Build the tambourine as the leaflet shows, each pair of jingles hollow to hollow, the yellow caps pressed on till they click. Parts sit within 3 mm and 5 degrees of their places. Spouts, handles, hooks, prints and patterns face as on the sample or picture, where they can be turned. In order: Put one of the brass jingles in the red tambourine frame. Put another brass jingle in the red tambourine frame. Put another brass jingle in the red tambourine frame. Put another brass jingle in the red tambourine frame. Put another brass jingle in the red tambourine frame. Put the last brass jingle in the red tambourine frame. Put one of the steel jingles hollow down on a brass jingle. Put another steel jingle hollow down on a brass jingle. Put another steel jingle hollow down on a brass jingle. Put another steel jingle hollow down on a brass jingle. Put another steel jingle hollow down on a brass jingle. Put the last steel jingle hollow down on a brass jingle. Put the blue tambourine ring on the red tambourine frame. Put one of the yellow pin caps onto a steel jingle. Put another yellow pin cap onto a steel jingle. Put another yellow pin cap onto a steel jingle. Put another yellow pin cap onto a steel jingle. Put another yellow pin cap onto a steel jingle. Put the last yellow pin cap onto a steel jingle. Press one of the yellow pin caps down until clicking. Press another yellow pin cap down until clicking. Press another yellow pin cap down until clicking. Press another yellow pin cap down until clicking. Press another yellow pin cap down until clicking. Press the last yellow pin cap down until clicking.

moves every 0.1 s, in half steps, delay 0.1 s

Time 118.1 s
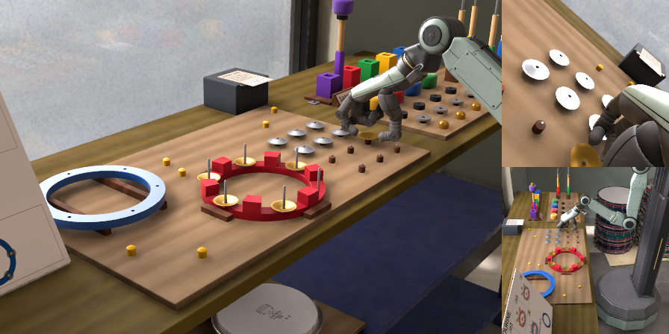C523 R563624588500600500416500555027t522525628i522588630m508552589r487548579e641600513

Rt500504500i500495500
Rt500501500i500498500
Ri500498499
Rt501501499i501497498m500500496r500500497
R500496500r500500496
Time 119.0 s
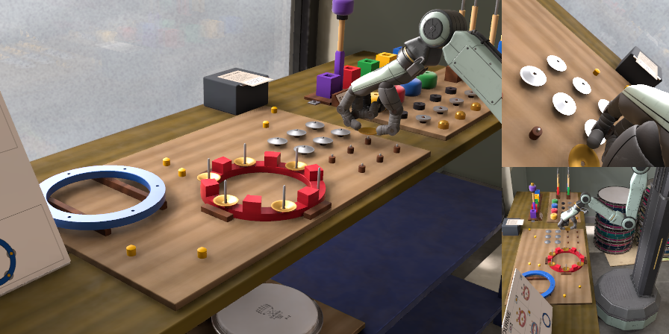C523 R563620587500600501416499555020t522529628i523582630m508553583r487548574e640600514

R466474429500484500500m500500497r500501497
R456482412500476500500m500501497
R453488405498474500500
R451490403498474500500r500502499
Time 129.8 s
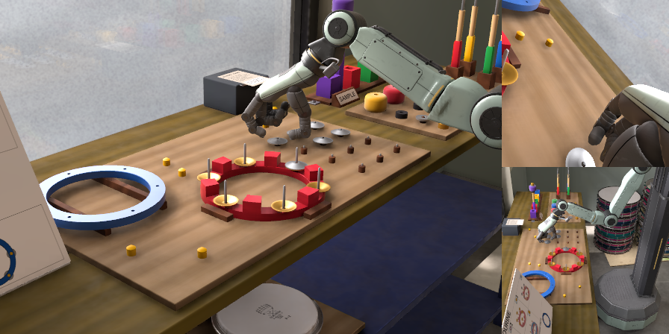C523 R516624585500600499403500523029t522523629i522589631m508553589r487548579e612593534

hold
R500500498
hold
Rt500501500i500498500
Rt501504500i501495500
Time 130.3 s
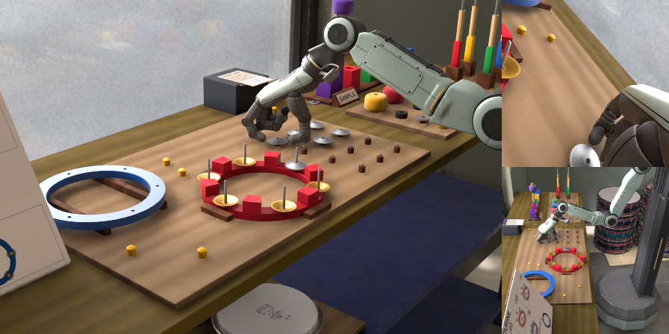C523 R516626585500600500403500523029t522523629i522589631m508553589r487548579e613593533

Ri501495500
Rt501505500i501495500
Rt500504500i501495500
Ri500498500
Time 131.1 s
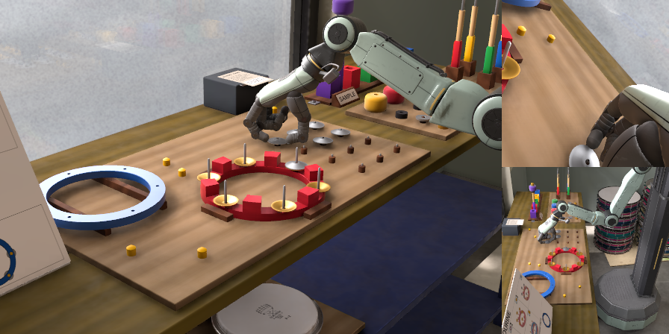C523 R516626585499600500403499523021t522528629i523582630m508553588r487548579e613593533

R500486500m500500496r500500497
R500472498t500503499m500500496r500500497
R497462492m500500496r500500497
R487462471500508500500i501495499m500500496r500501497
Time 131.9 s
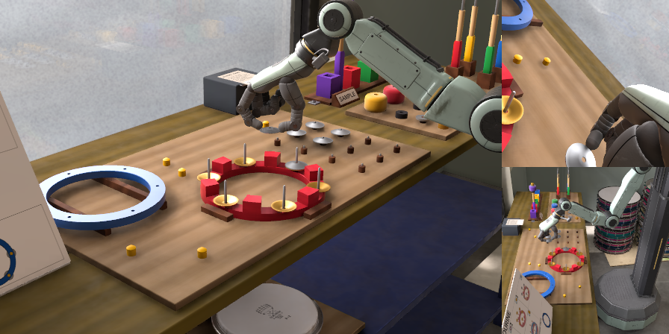C523 R511616574500600500406500535019t522530629i523581631m508553579r487549571e610593530

R468484433500532500500
R471488441500528500500
R474492445500522500500
R477500452500512500500
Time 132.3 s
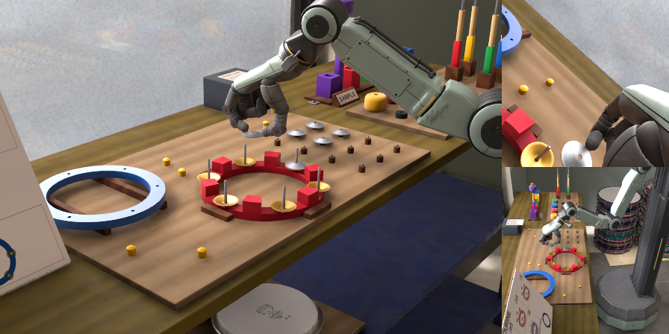C523 R503612559500600500417500556018t522530629i523580631m508553579r486550569e605592523

R482504462
R492504479
R497502494i500497498
Rt500500499i500498499m500500501r500500501
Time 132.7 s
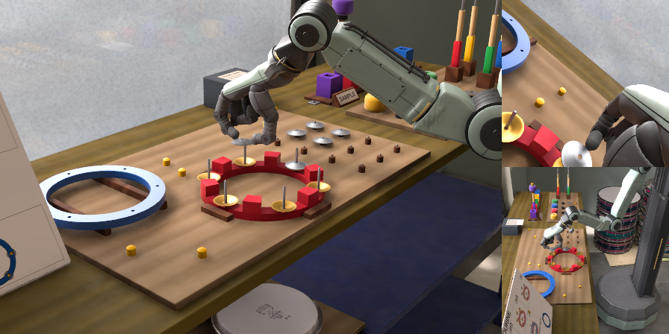C523 R500612551500600500420500560018t522530629i523580631m508553579r486550569e603592520

Rm500500502r500500502
R502500502r501500503
R505500508m500500502
R510500513
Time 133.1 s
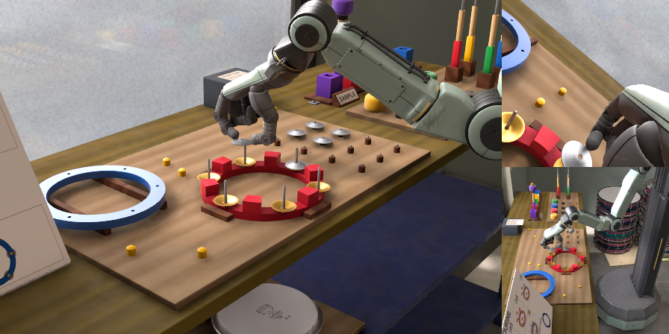C523 R500612551500600500420500560018t522530628i523580631m508553580r486550571e603592520

R507498511
hold
hold
hold
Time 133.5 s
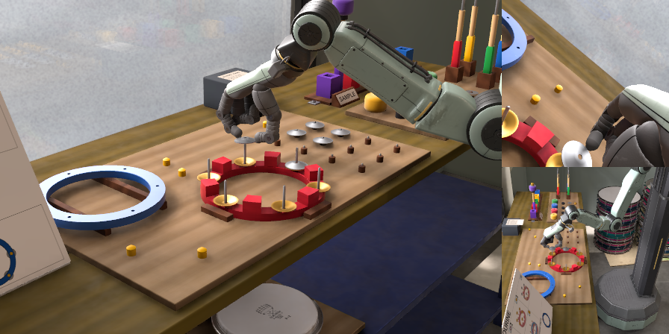C523 R501612553500600500420500560018t522530628i523580631m508553582r487550572e604592520

R500510498
R498520498
R498526500
R500528500
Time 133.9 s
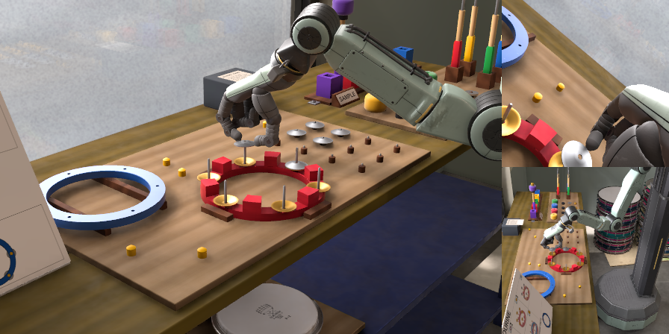C523 R501615553500600500420500560018t522530628i523580631m508553582r487550572e604592520

R502532500
R500532500
R500520500
R502510500
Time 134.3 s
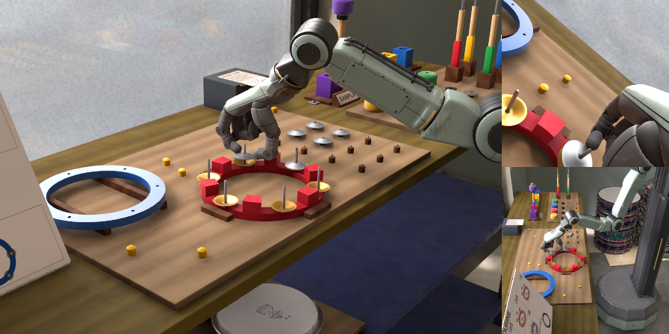C523 R500621553500600500420500560018t523530628i523580630m508553582r487550572e606593520

hold
Rt499501501i500498499
hold
R500512502t499500500i500499500
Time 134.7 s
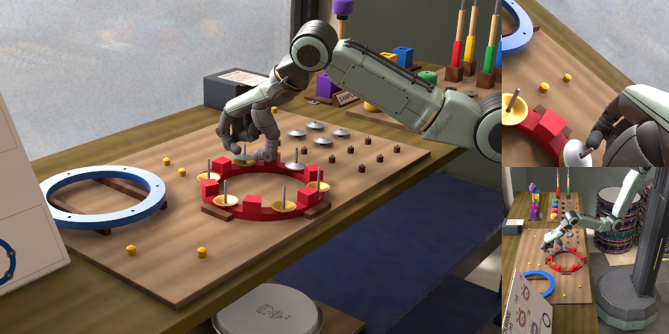C523 R501621553500600500420500560018t523530628i523580631m508553582r487550572e606593520

R500514502t500499499i500501500
R500512500
R500504500t500498500
Ri500502500
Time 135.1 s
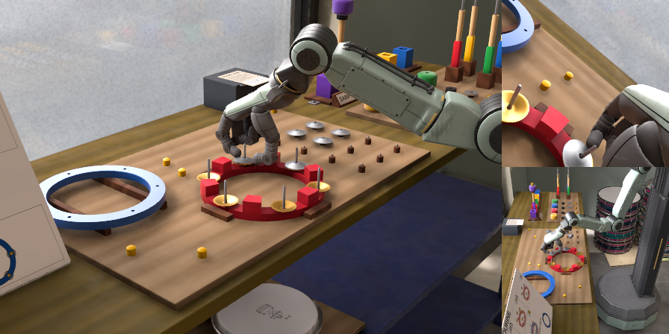C523 R501623553500600500420500560019t524529627i523581630m508553582r487550572e607593520

R500500502t499496501i499504501
R500480502t498493502i499509500m500500502r500499502
R505458506t497493503i499509500m500500505r500499505
R527452523500496500500t497494503i500504500m500500506r500499505
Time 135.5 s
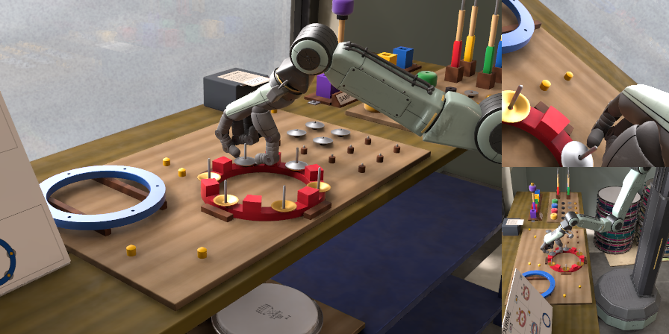C523 R501621553500600500420500560026t524525628i522585631m508553582r487550573e607593520

R551462543500490500500t499499500m500500505r500499504
R567484557500480500500t500503498r500499503
R571506562500472500500i500499500m500500502
R576518566500472498500
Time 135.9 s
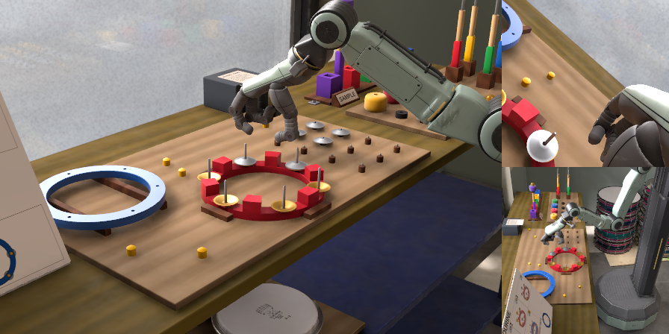C523 R510614561499600500415499553031t522521630i522590630m508553588r487548579e611594522

R578520568500474498500
R576520566500472500500
R571520562500472500500
R565524557500478498500
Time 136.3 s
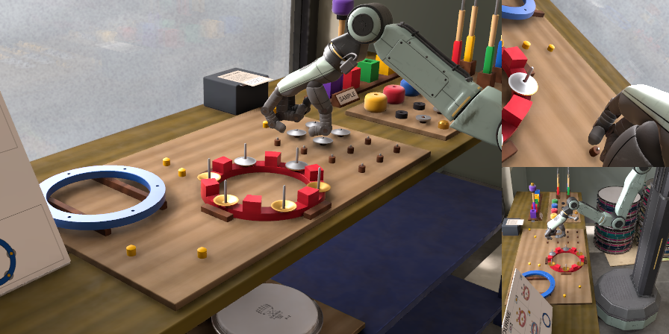C523 R527618576499600500406499534029t522523628i522589630m508553590r487548580e622597525

R556528550500488498500
R536532530
R515532510500498500500
R502522502
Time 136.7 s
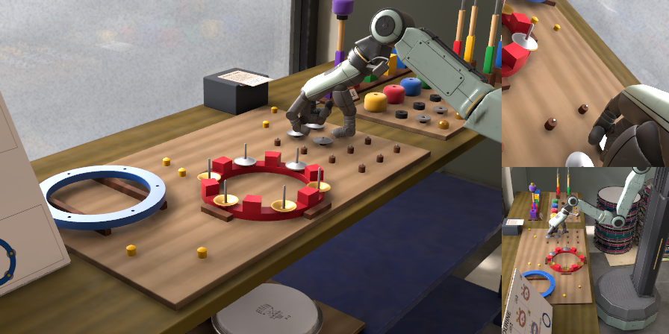C523 R539624586499600500403499523029t522523628i522589630m508553590r487548580e627597527

hold
hold
hold
Rt500501500i500498500
Rt500504500i500495500
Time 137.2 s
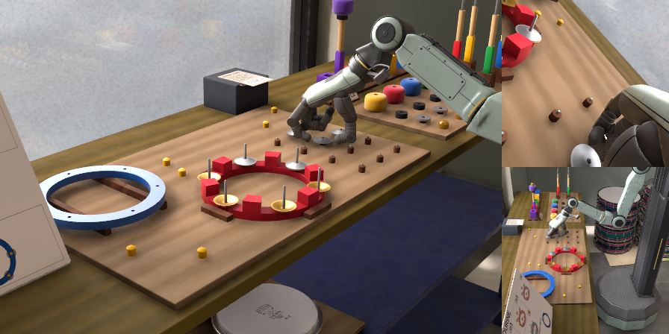C523 R539626586499600500403499522029t522523628i522589630m508553590r487548580e627598526

Rt501504500
Rt501505500i501495500
Ri501495500
Rt500499500i500499500
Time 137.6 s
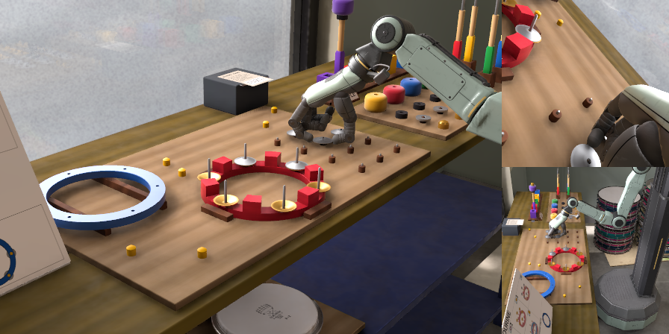C523 R539626586499600500403500523023t522527629i523584631m508553590r487548580e627598526

Rt500501499i500498499m500500498r500500499
Rt500502499i500497498m500499496r500500496
R502500500t500504499i500496499
R502494500m500500496r500500496
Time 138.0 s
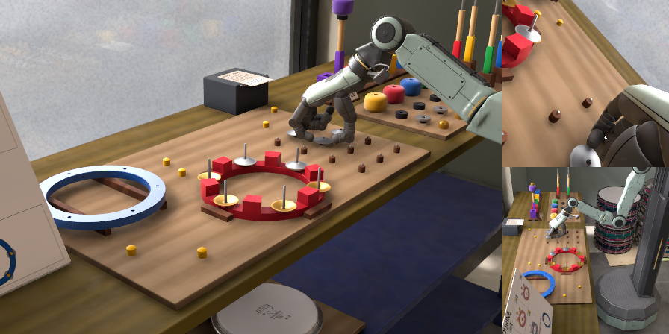C523 R539626586499600500403499523021t522528628i523582630m508553588r487548578e627598526

R500488500m500500496r500500497
R496472496t500503500i500496499m500500496r500500497
R487458489m500500496r500501497
R462460464
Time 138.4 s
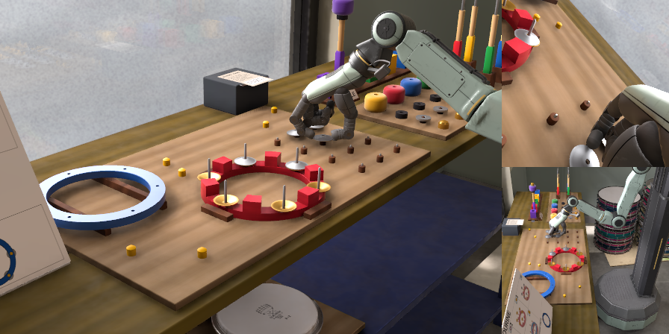C523 R539623586499600500403499523019t522529629i523582630m508552582r487548573e626597527

R437468439
R423476424i501496499m500501498r499501498
R419482423
R421484424500500500500
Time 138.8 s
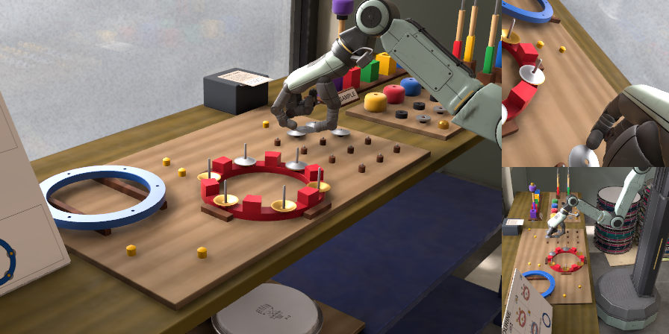C523 R527616574500600500403500523019t522529629i523581630m508553579r487549571e620596527

R421484424
R421484424
R421484424
R421484424
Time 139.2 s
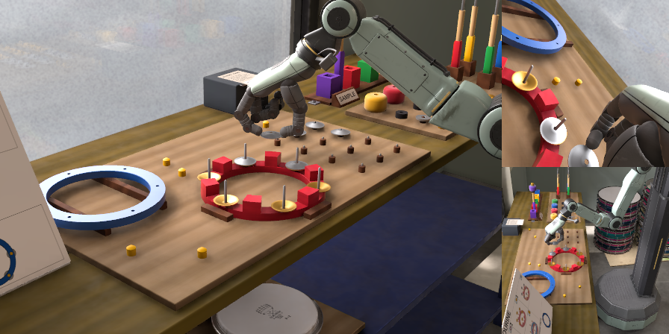C523 R509612557500600500403500523019t522529629i523581631m508553578r486550570e610594525

R421484424
R423488426
R430496431
R448512447
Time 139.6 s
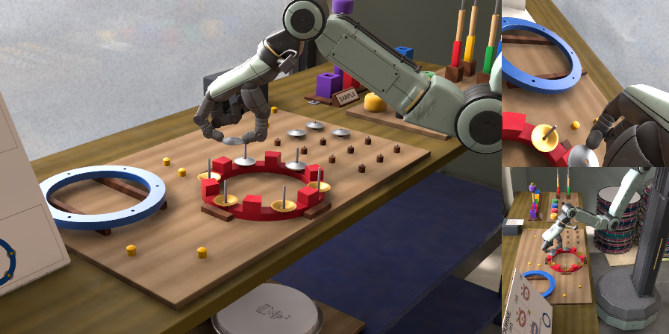C523 R492609541500600500403500523019t522529629i523581631m508553578r486550570e598589521

R466524468
R487518487
R498506498
Rt501503498r500501500
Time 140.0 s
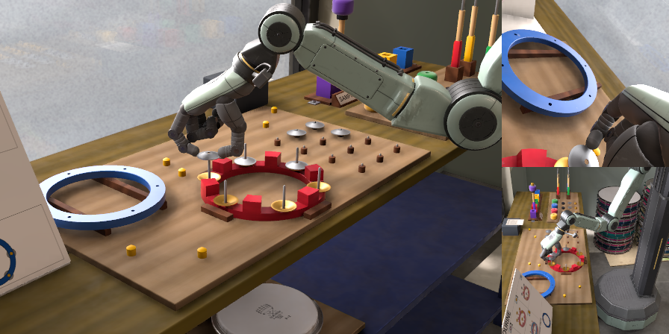C523 R483612532500600500403500523019t522529629i523581631m508553578r486550570e593587519

hold
R500502502
R500510502
R502518502
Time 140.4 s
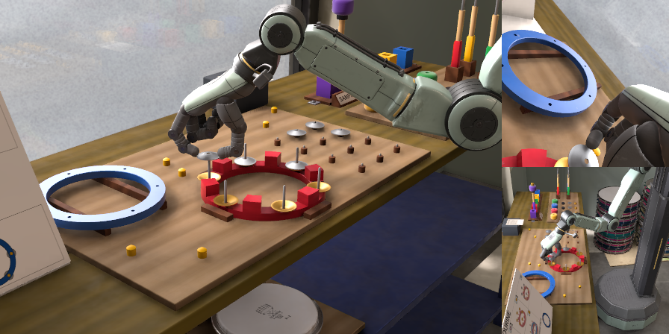C523 R483613533500600500403500523019t523530629i523582631m508553578r486551570e593587519

R502526500
R500530500
R500532500
R500530500
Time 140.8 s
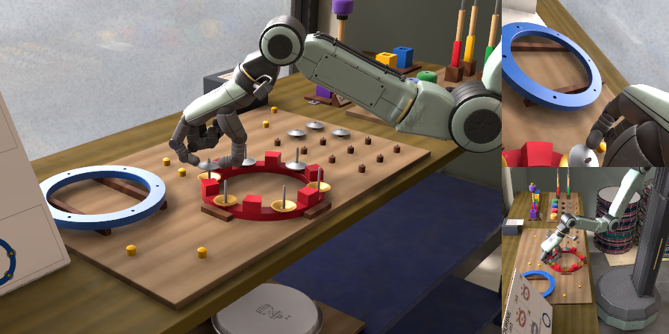C523 R483618533500600500403500523019t523530629i523582631m508553578r486551570e595588518

R500518500
hold
hold
hold
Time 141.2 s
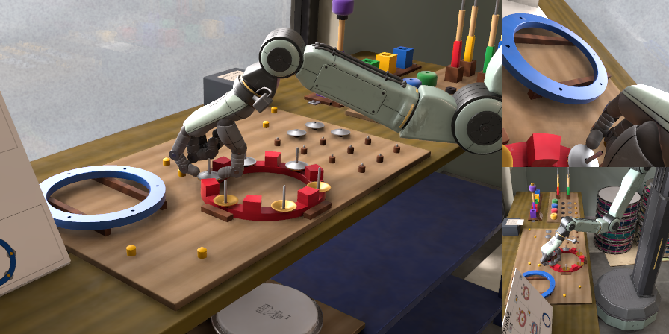C523 R483622533500600500403500523019t523530629i523582631m508553578r486551570e596589518

Rt500501499i500498499
R500502500t500501500i500499500
Rt500499500i500501500
hold
Rt500498500i500502500
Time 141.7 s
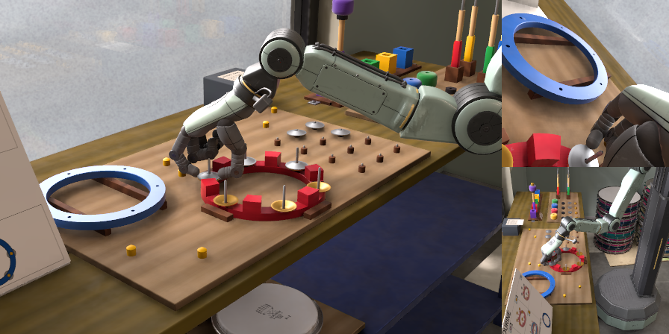C523 R483622533500600500403500523020t523529629i523582631m508553578r486551570e596589518

R502496502t500498500
R504480504t500495500i500505500m500500501r500500501
R510464513i499505500m500499506r500498505
R525462540t499497500m500500507r500498507
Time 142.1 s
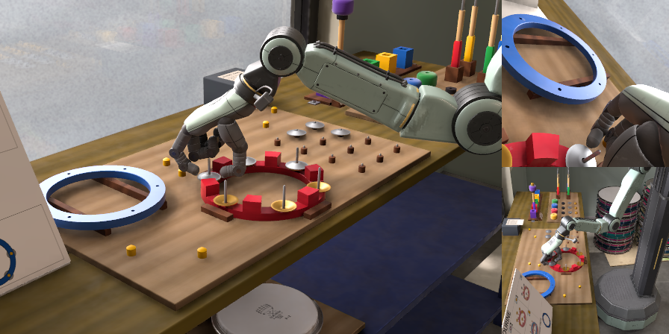C523 R484621533500600500403500523024t523526629i523585631m508553578r486551570e596589518

R544470568i499502499m500500507r500499506
R555486582m500500505r501499505
R556498588m500500504
R556506588
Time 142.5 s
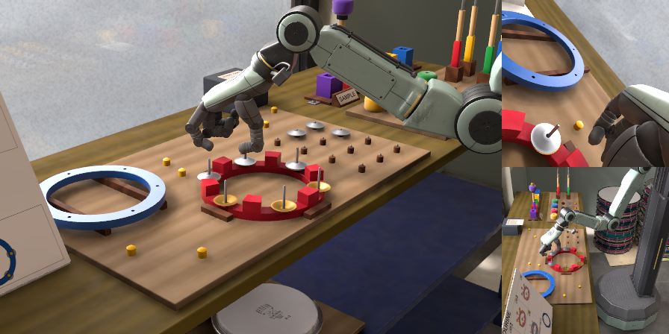C523 R492614546499600500403499523029t522523629i522589630m508553587r486549578e600590523

R558508586r500500501
R558506586
R558506588
R556504588
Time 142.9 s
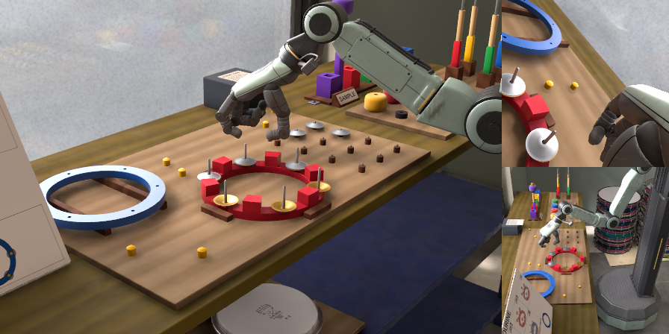C523 R505616565499600500403499523029t522523629i522589630m508553589r487548580e607592528

R556506586
R556508584
R555512582
R548522573
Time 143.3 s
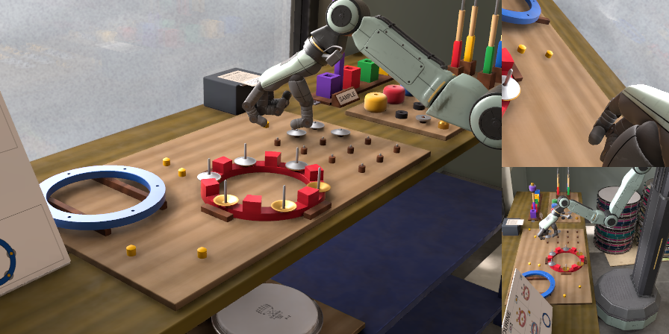C523 R518617584499600500403499523029t522523629i522589630m508553589r487548580e612593534

R539534560
R524540536
R507536511
R500520500
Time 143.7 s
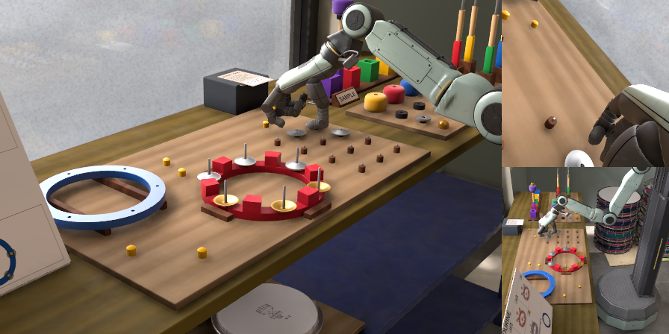C523 R527624597500600500403500523029t522523629i522589630m508553589r487548580e616593538

hold
hold
R500500500t500502500i500498500
Rt500505500i500495500
Rt500505500
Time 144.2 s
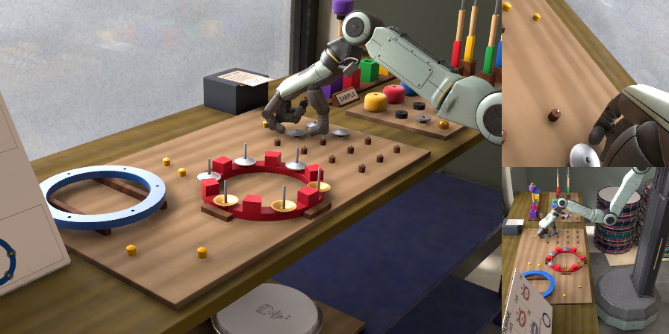C523 R527626597500600500403500523028t522524629i522589630m508553589r487548580e616593537

Rt500505499i500495500
Rt500501500i500495500
Rt500499500i500499500
Rt500501499i500498499m500500498r500500498
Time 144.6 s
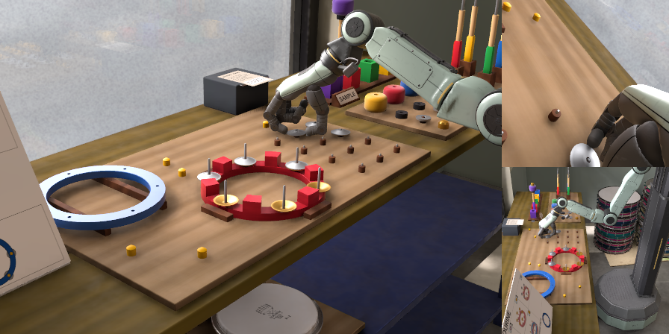C523 R527626597500600500403500523021t522528629i523583630m508553589r487548580e616593537

Rm500500496r500500496
Rt501504499i501497499
R500494500m500500496r500500496
R500486498t501504499i501496499m500500496r500500497
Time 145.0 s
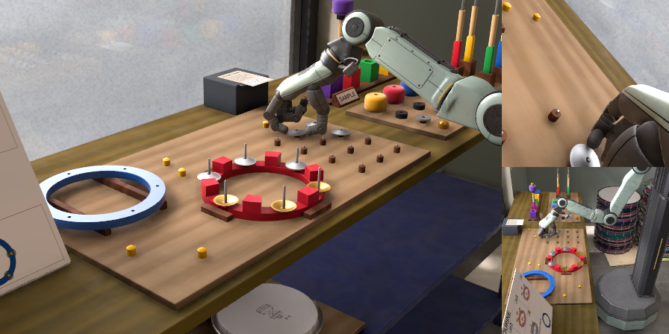C523 R527626597500600500403500523021t522528628i523583630m508553586r487548576e616593537

R497472494m500500496r500500497
R494460487i500496499m500500496r500501497
R481460454500494500500
R467468421500488500500
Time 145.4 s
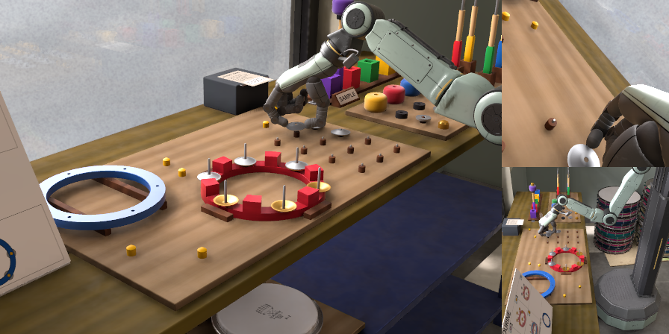C523 R526621596500600500403500523019t523530628i523582630m508553581r487549572e615593537

R461476404500484498500m500500499r500501498
R461482400500482498500
R461484402498482500500
R461484402498484500500
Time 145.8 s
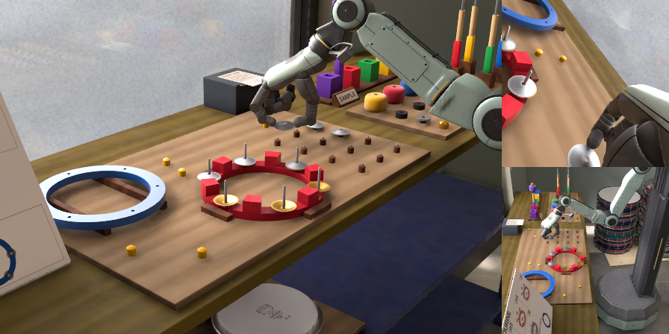C523 R518615576500600501401500512019t523530628i523583630m508553579r487550570e612593532

R461484400498484500500
R461484400498484500500
R459484400498484500500
R459484402498482502500
